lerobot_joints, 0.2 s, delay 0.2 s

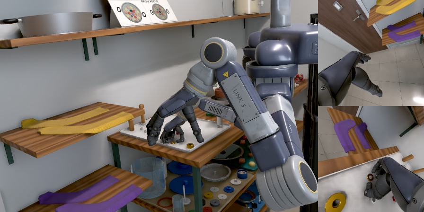R joints 56 9 -46 105 16 -75 -14, 471 -250 0, 0 0 -100, 99 12 0, 18, tips 17 23 106, 17 70 107, 6 43 74, -10 40 66, -22 39 59. L joints -93 -66 145 127 82 -114 20, 322 352 282, 0 0 -100, -100 0 0, 96, tips 15 12 123, 21 -106 124, 4 -106 125, -13 -107 122, -28 -104 102. Torso joints 556. Base. Camera 177 1030 567, 25 -93 -27, -97 -23 -9
{"right_j1.pos": 55.7, "right_j2.pos": 9.4, "right_j3.pos": -46.0, "right_j4.pos": 105.1, "right_j5.pos": 16.3, "right_j6.pos": -75.3, "right_j7.pos": -13.9, "right_grip.pos": 19, "right_thumb_x.pos": 16.9, "right_thumb_y.pos": 23.1, "right_thumb_z.pos": 106.3, "right_index_x.pos": 17.0, "right_index_y.pos": 69.8, "right_index_z.pos": 107.4, "right_middle_x.pos": 6.4, "right_middle_y.pos": 43.3, "right_middle_z.pos": 73.7, "right_ring_x.pos": -10.1, "right_ring_y.pos": 40.2, "right_ring_z.pos": 65.9, "right_little_x.pos": -21.6, "right_little_y.pos": 38.9, "right_little_z.pos": 59.5, "left_j1.pos": -92.6, "left_j2.pos": -66.4, "left_j3.pos": 144.6, "left_j4.pos": 127.2, "left_j5.pos": 81.9, "left_j6.pos": -113.5, "left_j7.pos": 20.2, "left_grip.pos": 100, "left_thumb_x.pos": 15.0, "left_thumb_y.pos": 12.0, "left_thumb_z.pos": 123.1, "left_index_x.pos": 21.1, "left_index_y.pos": -105.7, "left_index_z.pos": 124.2, "left_middle_x.pos": 4.0, "left_middle_y.pos": -106.2, "left_middle_z.pos": 125.3, "left_ring_x.pos": -12.6, "left_ring_y.pos": -106.9, "left_ring_z.pos": 121.5, "left_little_x.pos": -28.2, "left_little_y.pos": -104.4, "left_little_z.pos": 102.2, "t1.pos": 556.2, "forward.pos": 0.0, "left.pos": 0.0, "turn_left.pos": 0.0}

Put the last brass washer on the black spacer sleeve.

{"right_j1.pos": 55.7, "right_j2.pos": 9.4, "right_j3.pos": -46.0, "right_j4.pos": 104.9, "right_j5.pos": 16.2, "right_j6.pos": -75.3, "right_j7.pos": -13.9, "right_grip.pos": 12, "right_thumb_x.pos": 16.9, "right_thumb_y.pos": 27.6, "right_thumb_z.pos": 106.3, "right_index_x.pos": 17.0, "right_index_y.pos": 65.9, "right_index_z.pos": 107.4, "right_middle_x.pos": 6.4, "right_middle_y.pos": 43.3, "right_middle_z.pos": 73.8, "right_ring_x.pos": -10.2, "right_ring_y.pos": 40.3, "right_ring_z.pos": 65.9, "right_little_x.pos": -21.3, "right_little_y.pos": 38.9, "right_little_z.pos": 59.5, "left_j1.pos": -92.6, "left_j2.pos": -66.4, "left_j3.pos": 144.5, "left_j4.pos": 127.2, "left_j5.pos": 81.9, "left_j6.pos": -113.5, "left_j7.pos": 20.2, "left_grip.pos": 100, "left_thumb_x.pos": 15.0, "left_thumb_y.pos": 12.0, "left_thumb_z.pos": 123.1, "left_index_x.pos": 21.1, "left_index_y.pos": -105.7, "left_index_z.pos": 124.2, "left_middle_x.pos": 4.0, "left_middle_y.pos": -106.2, "left_middle_z.pos": 125.3, "left_ring_x.pos": -12.6, "left_ring_y.pos": -106.9, "left_ring_z.pos": 121.5, "left_little_x.pos": -28.2, "left_little_y.pos": -104.4, "left_little_z.pos": 102.2, "t1.pos": 556.1, "forward.pos": -0.1, "left.pos": -0.2, "turn_left.pos": 0.0}
